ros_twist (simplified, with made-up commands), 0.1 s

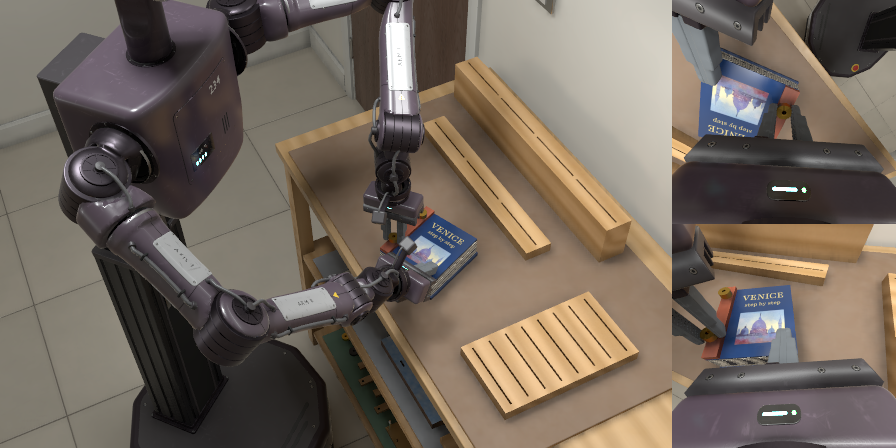R 483 157 75, 25 82 -52, 95 -30 0, 0. L 386 202 87, 0 0 -100, -100 0 0, 20. Base. Camera 874 -925 1498, -32 59 -74, 90 42 -6

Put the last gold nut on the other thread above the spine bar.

right_twist: {linear: {x: 0.000, y: 0.000, z: 0.000}, angular: {x: 0.00, y: 0.00, z: 0.00}}
right_gripper: {position: 0.000}
left_twist: {linear: {x: 0.010, y: -0.004, z: 0.000}, angular: {x: 0.02, y: 0.03, z: -2.01}}
left_gripper: {position: 0.015}
cmd_vel: {linear: {x: 0.000, y: 0.000}, angular: {z: 0.00}}
